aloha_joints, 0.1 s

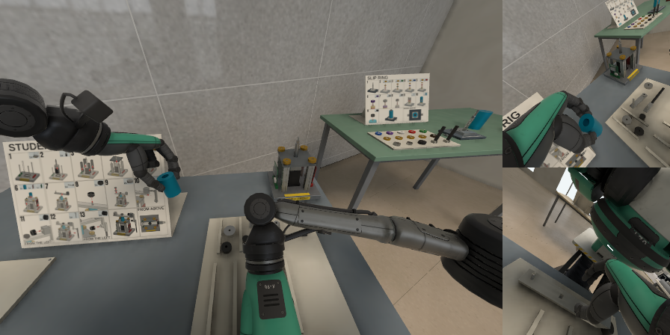R joints 86 22 -85 111 126 -103 -94, 244 -22 831, -27 -6 -96, -95 -16 28, 45, tips 15 17 124, 23 77 125, 6 77 125, -10 40 66, -21 39 60. L joints 84 85 -50 127 91 -68 39, 473 234 979, -3 -26 -97, -99 17 -1, 26, tips 15 -25 124, 23 -66 126, 7 -66 126, -10 -43 56, -22 -41 51. Torso joints 154. Base. Head 6 21. Camera 203 10 1210, 82 10 -57, 10 -99 -3
[1.469, 1.485, -0.879, 2.224, 1.583, -1.181, 0.680, 0.27, 0.015, -0.025, 0.124, 0.023, -0.066, 0.126, 0.007, -0.066, 0.126, -0.010, -0.043, 0.056, -0.022, -0.041, 0.051, 1.496, 0.391, -1.480, 1.933, 2.204, -1.800, -1.640, 0.47, 0.015, 0.017, 0.124, 0.023, 0.077, 0.125, 0.006, 0.077, 0.125, -0.010, 0.040, 0.066, -0.021, 0.039, 0.060, 0.154, 0.000, 0.000, 0.000, 0.107, 0.362]

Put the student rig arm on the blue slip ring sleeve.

[1.470, 1.484, -0.879, 2.224, 1.583, -1.182, 0.680, 0.12, 0.017, -0.042, 0.120, 0.021, -0.054, 0.122, 0.007, -0.060, 0.124, -0.010, -0.043, 0.056, -0.021, -0.041, 0.051, 1.475, 0.394, -1.490, 1.922, 2.177, -1.789, -1.661, 0.41, 0.015, 0.021, 0.124, 0.023, 0.075, 0.125, 0.006, 0.075, 0.125, -0.010, 0.040, 0.065, -0.021, 0.039, 0.059, 0.154, 0.000, 0.000, 0.000, 0.107, 0.362]
